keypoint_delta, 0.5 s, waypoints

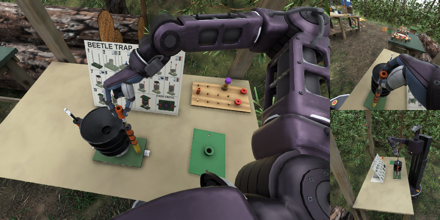R -111 310 199, -9 88 -47, -99 -3 15, 10, tips 13 26 104, 21 47 106, 5 50 105, -8 35 47, -18 35 43. Base. Camera 630, 0 84 55, 100 0 0

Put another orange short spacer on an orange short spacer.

R500510500490500501510500499t500512497i498494498m499494497r500499500l500500500 B500500500
